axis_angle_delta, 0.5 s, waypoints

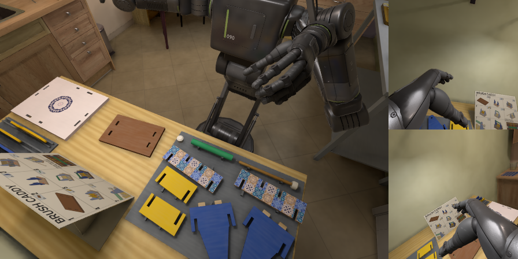R 391 -246 524, 64 54 -55, 69 -72 10, 96, tips 15 -12 123, 21 106 124, 4 106 125, -13 107 122, -28 104 102. L 472 181 472, 60 -62 -51, -80 -43 -43, 96, tips 15 12 123, 21 -106 124, 4 -106 125, -13 -107 122, -28 -104 102. Base. Camera 786 242 720, -47 -32 -82, -54 84 -1

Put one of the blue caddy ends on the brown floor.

right position: 0.2 -0.4 -0.1; rotation: 0.60 0.77 0.20 0.2
left position: 0.2 -0.4 0.0; rotation: 0.69 0.66 -0.30 0.1
base: 9.2 -2.9 -9.2
